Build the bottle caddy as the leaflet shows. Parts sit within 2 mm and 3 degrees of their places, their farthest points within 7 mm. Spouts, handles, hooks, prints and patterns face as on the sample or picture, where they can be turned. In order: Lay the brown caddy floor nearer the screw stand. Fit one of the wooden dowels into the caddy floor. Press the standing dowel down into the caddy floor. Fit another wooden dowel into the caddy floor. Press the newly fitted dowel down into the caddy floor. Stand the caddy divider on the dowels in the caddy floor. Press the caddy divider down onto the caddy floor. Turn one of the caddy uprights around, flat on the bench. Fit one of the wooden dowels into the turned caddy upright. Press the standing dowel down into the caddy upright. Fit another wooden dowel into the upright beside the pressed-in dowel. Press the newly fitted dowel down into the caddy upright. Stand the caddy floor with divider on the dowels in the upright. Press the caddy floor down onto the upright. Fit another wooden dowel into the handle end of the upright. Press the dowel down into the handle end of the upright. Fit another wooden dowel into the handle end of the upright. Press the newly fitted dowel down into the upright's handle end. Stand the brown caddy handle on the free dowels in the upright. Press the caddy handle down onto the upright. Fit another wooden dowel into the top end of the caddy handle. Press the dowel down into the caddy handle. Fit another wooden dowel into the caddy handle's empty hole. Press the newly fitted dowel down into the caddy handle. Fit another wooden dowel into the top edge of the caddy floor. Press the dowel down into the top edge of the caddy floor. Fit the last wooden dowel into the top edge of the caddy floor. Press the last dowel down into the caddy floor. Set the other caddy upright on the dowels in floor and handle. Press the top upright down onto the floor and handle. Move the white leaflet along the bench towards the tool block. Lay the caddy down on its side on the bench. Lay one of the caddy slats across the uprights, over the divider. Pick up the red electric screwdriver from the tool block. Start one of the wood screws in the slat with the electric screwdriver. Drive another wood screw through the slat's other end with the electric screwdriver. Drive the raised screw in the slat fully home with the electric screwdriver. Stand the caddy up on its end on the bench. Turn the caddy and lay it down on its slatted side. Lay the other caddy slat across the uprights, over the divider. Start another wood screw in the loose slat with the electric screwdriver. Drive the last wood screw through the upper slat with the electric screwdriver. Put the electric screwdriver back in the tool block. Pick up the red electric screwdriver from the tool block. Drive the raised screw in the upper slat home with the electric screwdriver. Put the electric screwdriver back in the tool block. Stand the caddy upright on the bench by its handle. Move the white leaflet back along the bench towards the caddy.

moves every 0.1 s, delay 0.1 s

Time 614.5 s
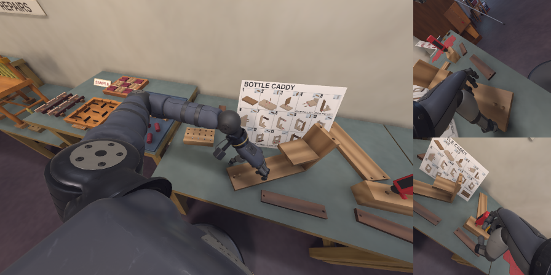C551 R639562257500600500520500598008t517531606i518563608m507544574r490540566l479539559e622553166 L540621313500600500413500549096t515528614i519376610m504389615r486400616l473420606e445573353 E540551

Lt501507493m500481493l495456479
Lt502504496m500492496r501488493l501486488
L500500501t501497503i500505505m500503504r500501503l504504504
L498499506t500489509i500512510m500511510r500508508
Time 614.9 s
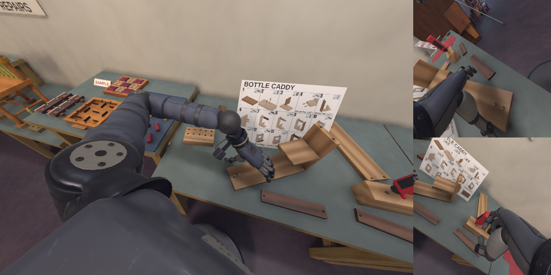C551 R639562257500600500520500598008t517531606i518563608m507544574r490540566l479539559e622553166 L540621313500600500413500549096t515535608i521371608m504371610r487372607l470379588e445573353 E540551

L495498512500499500500t500488509i500513510m500512510r500511509l502509509
L490497522501498500500t500489507i500514510m500513509r500512508l500510508
L486496532501498500500i500513508m500513507r500512507l500511508
L482494541501497500500t500496502i500514507m500513505r500512506l500510507e473483496
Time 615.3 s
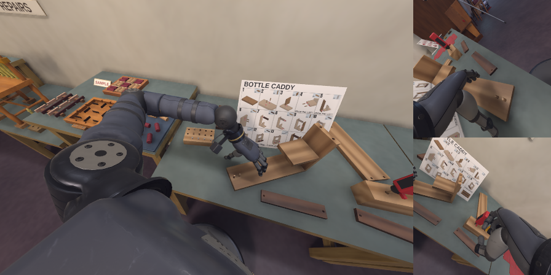C551 R639562257500600500520500598008t517531606i518563608m507544574r490540566l479539559e622553166 L536620322500600501412500547096t515522618i521388621m504388622r487388618l472392600e438571352 E540551

L479494545502496500500t500497502i500516504m500512503r500511503l501509506
L476495546502496500500t500495503i500512502m500511501r500510501l501507504
L475496545502495500500t500492504i500510500m500513500r500513500l500506503
L474497544501494500500t500490504i500512500m500512500r500513500l500507503
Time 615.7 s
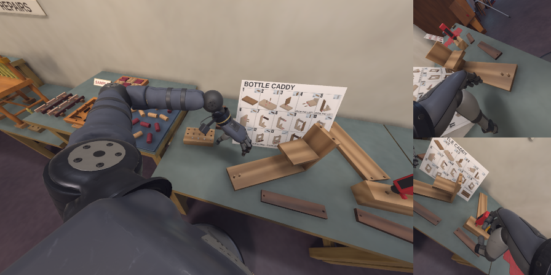C551 R639562257500600500520500598008t517531606i518563608m507544574r490540566l479539559e622553166 L526617342500600503409499541096t515516621i521405625m504403625r487402621l472402606e426564348 E540551

L473498544502494500500t500488503i500511500m500512500r500513500l500509503
L474499545502494500500t500490502i500506500m500505500r500506500l500508503
L477500545502494500500t500489501i500503500m500504500r500504500l500506501
L483502546503493500500t500487500
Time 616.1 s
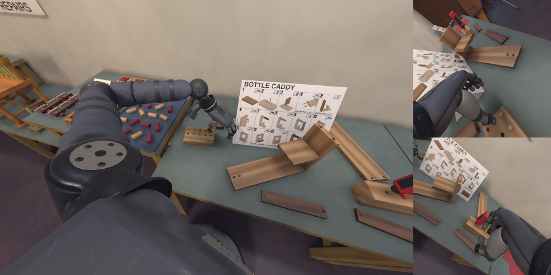C551 R639562257500600500520500598008t517531606i518563608m507544574r490540566l479539559e622553166 L515617361500600505406499533073t515503625i520415625m504414625r487414621l472412609e419561345 E540551

L490504548504493499500t500489500
L498507548505493499500t500499500i500502500m500502500
L506510547505493499500t500496500i500504500m500503500
L513514545504494498500t500499500i501500500m499500500e523508511
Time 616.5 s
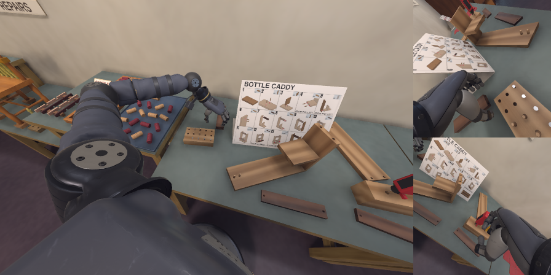C551 R639562257500600500520500598008t517531606i518563608m507544574r490540566l479539559e622553166 L514620382501599511403499522062t515494625i520418625m504416625r487415621l472413609e422563346 E540551

L517517542504495498500t500493500i500501500m500501500
L518517537504496499500t500498500i500497500m500499500
L516516530503497499500t500499500i500498500
L512511520502498499500
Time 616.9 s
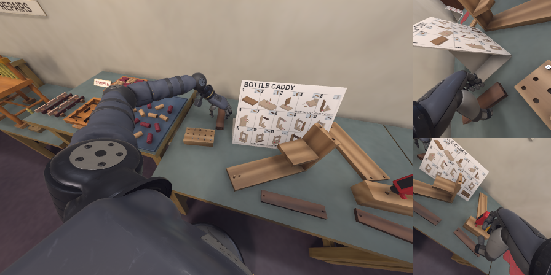C551 R639563257500600500520500598008t517531606i518563608m507544574r490540566l479539559e622553165 L521627398503599515401500517058t515490625i521416625m504416625r487415621l472413609e434568351 E540551

L507506511
L503502505502499500500
hold
hold
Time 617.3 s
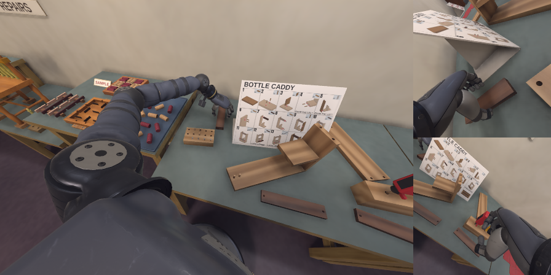C551 R639562257500600500520500598008t517531606i518563608m507544574r490540566l479539559e622553165 L523628401503598517401500515059t515490625i521416625m504416625r487415621l472413609e437570351 E540551

hold
hold
L500504500
L500507501
L501510501499501500500
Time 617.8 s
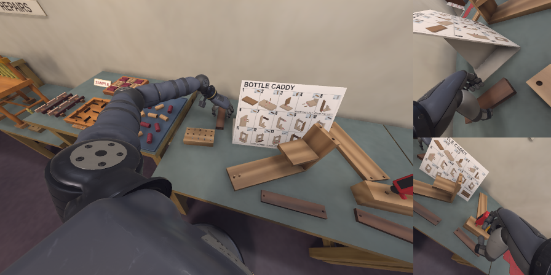C551 R639562257500600500520500598008t517531606i518563608m507544574r490540566l479539559e622553165 L523630401502598517401500515059t515490625i521416625m504416625r487415621l472413609e437570351 E540551

L501512501
L500514501
L500513500
L500509500
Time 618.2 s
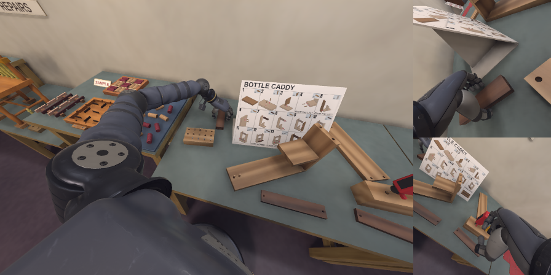C551 R639562257500600500520500598008t517531606i518563608m507544574r490540566l479539559e622553165 L523636401503599516401500516059t515490625i521416625m504416625r487415621l472413609e439573351 E540551

L500506500
hold
hold
Lt500497500i500504500m500504500r500504500l500506500
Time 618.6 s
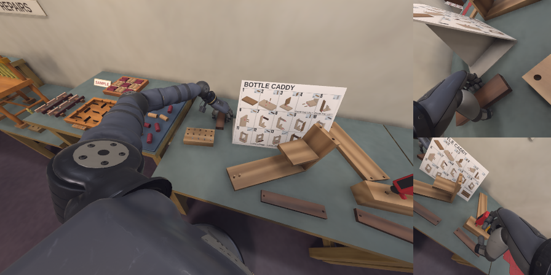C551 R639562257500600500520500598008t517531606i518563608m507544574r490540566l479539559e622553165 L523637402503599517401500516059t515490625i521416625m504416625r487415621l472413609e439574351 E540551

Lt500489500i500512500m500512500r500512500l500513500
Lt500489500i500512500m500512500r500512500l500513500
Lt500489500i500512500m500512500r500512500l500507500
Lt500496499i500502500m500500499r500504500
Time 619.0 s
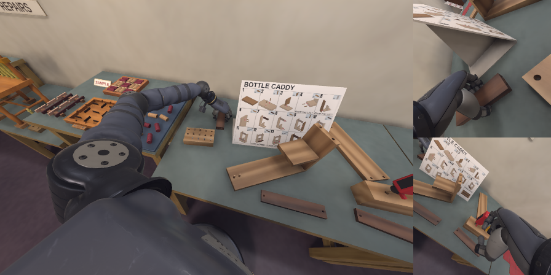C551 R639562257500600500520500598008t517531606i518563608m507544574r490540566l479539559e622553166 L523637402503599517401500516042t515483625i521426626m504427626r487427622l472427609e439574351 E540551

Lt501481495i500507498m500502498
Lt502467490i500513496m500505497r500503499
Lt502464489i500517496m500508498r501505499
Lt502465488i499521495m500512497l500502500
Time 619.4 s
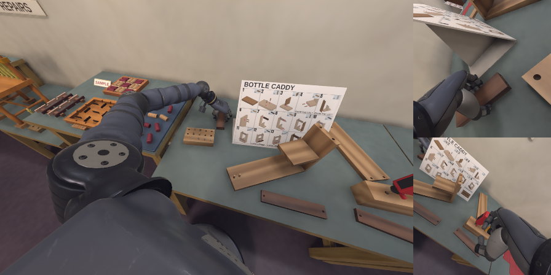C551 R639562257500600500520500598008t517531606i518563608m507544574r490540566l479539559e622553165 L523637402503599517401500516039t516480624i521426625m504426625r487427622l472427609e439574351 E540551

Ll500503500
Lm501512497
Li500521495
hold
hold
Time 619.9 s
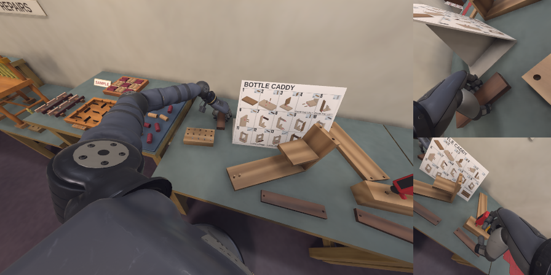C551 R639562257500600500520500598008t517531606i518563608m507544574r490540566l479539559e622553165 L523637402503599517401500516039t517480624i521426625m504426625r488427622l472430609e439574351 E540551

L500496500
L500492500
L500485500t500465488
L500480500
L500481500e497490502
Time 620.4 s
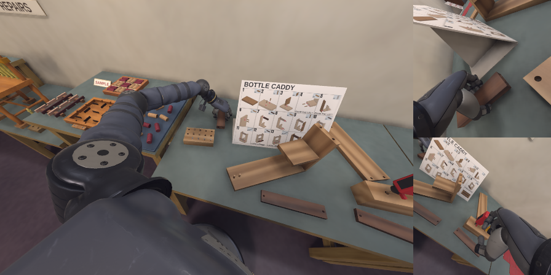C551 R639562257500600500520500598008t517531606i518563608m507544574r490540566l479539559e622553165 L523633401503599517401500516039t517480624i521426625m504426625r488427622l472430609e438571351 E540551

L500487500
hold
L500498500
hold
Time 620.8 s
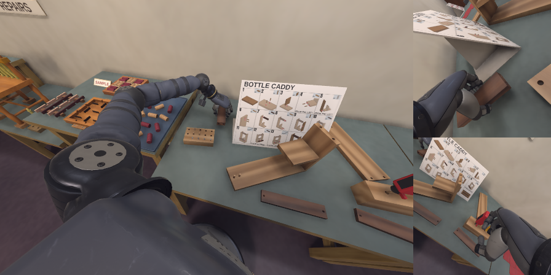C551 R639562257500600500520500598008t517531606i518563608m507544574r490540566l479539559e622553165 L523628402503599516401500516039t517480624i521426625m504426625r488427622l472430609e437569352 E540551

Lt499466488
hold
L500500500
R500501500e499497498 Le500497500
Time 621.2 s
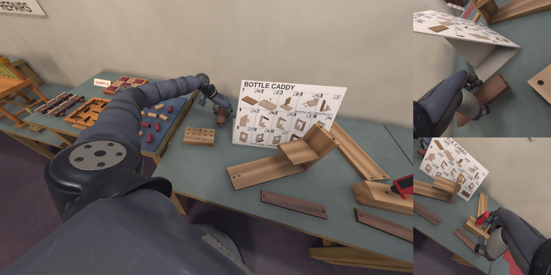C551 R639562257500600500520500598008t517531606i518563608m507544574r490540566l479539559e622553166 L523628402503599517401500516039t516480624i521426625m504426625r488427622l472430609e438569352 E540551

Re498493496 Le500495500
Re497490495 Le501494499
Re497488494 Le502493499
Re496486493 Le502491499
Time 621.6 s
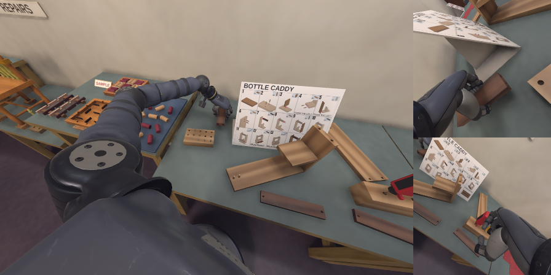C551 R639566257500600500520500598008t517531606i518563608m507544574r490540566l479539559e621553164 L523632402503599517401500516039t515480624i521426625m504426625r488427622l472430609e438571352 E540551

Re496484492 L500501499e502491499
Re496483493 Le503491499
Re496483493 Le503491498
Re496481493 Le504490498
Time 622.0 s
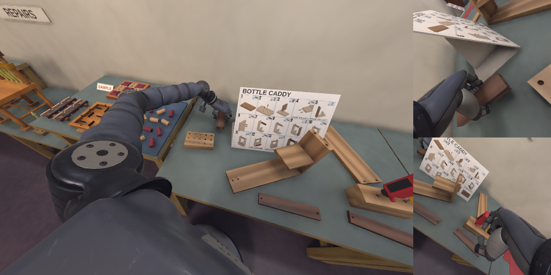C551 R639573257500600500520500598008t517531606i518563608m507544574r490540566l479539559e620552161 L523639401503599516401500516039t515480624i521426625m504426625r488427622l472430609e440573351 E540551

Re496479493 L500500500e504488498
Re496479493 Le505489498
Re496479494 Le505489498
Re497479495 Le505489498
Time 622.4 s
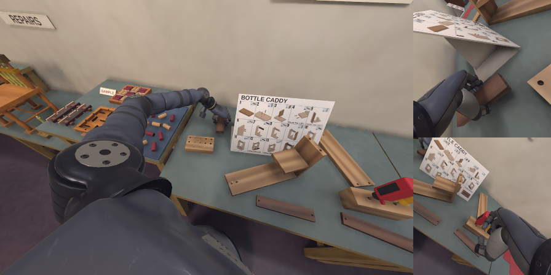C551 R639582257500600500520500598008t517531606i518563608m507544574r490540566l479539559e618552158 L523648402503599516401500516039t515480624i521426625m504426625r488427622l472430609e442577350 E540551

Re497480496 Le505489498
Re498481496 Le505490498
Re498482497 Le505491498
Re498484498 Le506491497
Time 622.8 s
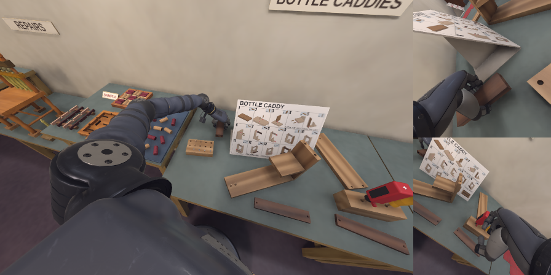C551 R639589257500600500520500598008t517531606i518563608m507544574r490540566l479539559e617552157 L523655402503599516401500516039t515480624i521426625m504426625r488427622l472430609e444581350 E540551

Re499482498 L500499500i500520495r500507498e507490497
Re499480498 Le507490497
Re499482499 Le507491497
R500499499e499485499 L499499500e506492497
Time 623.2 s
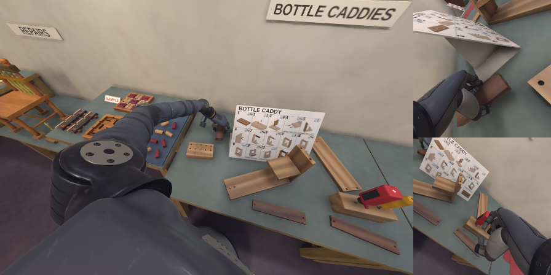C551 R639597257500600500520500598008t517531606i518563608m507544574r490540566l479539559e617552156 L523663402503599516401500516039t515480624i522426625m504426625r487427622l472430609e448585349 E540551

Re500488499 Le505493498
Re500492500 Le503495498
R500499500
hold
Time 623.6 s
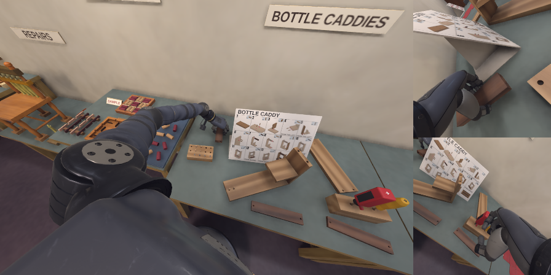C551 R639602257500600500520500598008t517531606i518563608m507544574r490540566l479539559e616553156 L523667402503599517401500516039t515480624i522426625m504426625r487427622l472430609e450587348 E540551

hold
hold
L499497498499499499500
L498494495497499498500
L496491491493498498500
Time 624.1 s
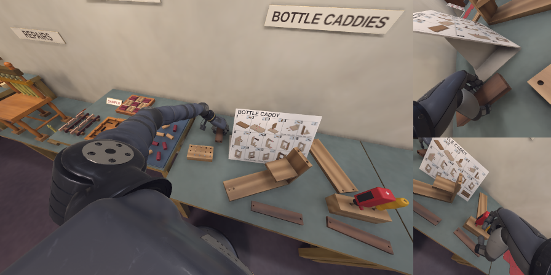C551 R639601257500600500520500598008t517531606i518563608m507544574r490540566l479539559e616553156 L523667401503599515401501515039t515480624i522426625m504426625r487427622l472430609e448587348 E540551

L494488488489497497500
L492485484486497496500
L492482481484497495500
L492481479483496496500
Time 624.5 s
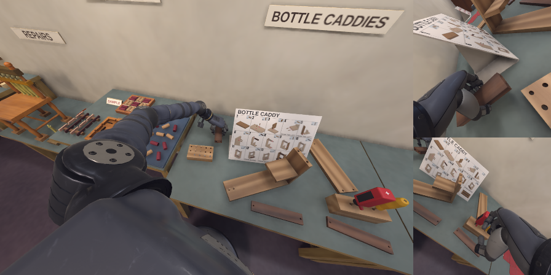C551 R639601257500600500520500598008t517531606i518563608m507544574r490540566l479539559e616553156 L520661395508600499401508511039t515480624i522426625m504426625r487427622l472430609e443586347 E540551

L493481477482497496500
L494481475482498497500
L495480473482498497500e487492498
L497479470482498498500
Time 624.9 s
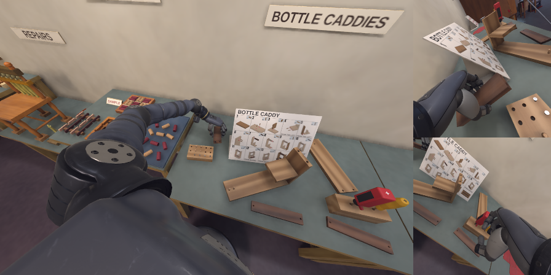C551 R639601257500600500520500598008t517531606i518563608m507544574r490540566l479539559e617552156 L518653384514595474401515503039t515480624i522426625m504426625r487427622l472430609e437583346 E540551

L498479468482498499500
L501480466482499500500
L503480466482499500500
L506482465482499500500
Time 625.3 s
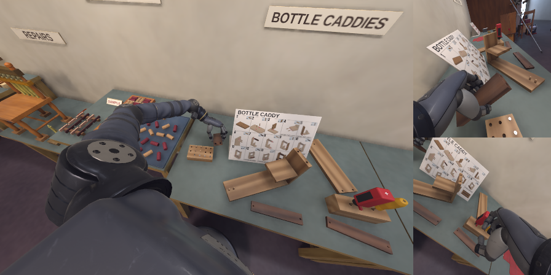C551 R639602257500600500520500598008t517531606i518563608m507544574r490540566l479539559e617553156 L518645369516585450401517496039t515480624i522426625m504426625r487427622l472430609e431582345 E540551

L508483464482499500500
L510485462481499501500
L511486462482498501500e496500498
L512488460482498501500e496501498
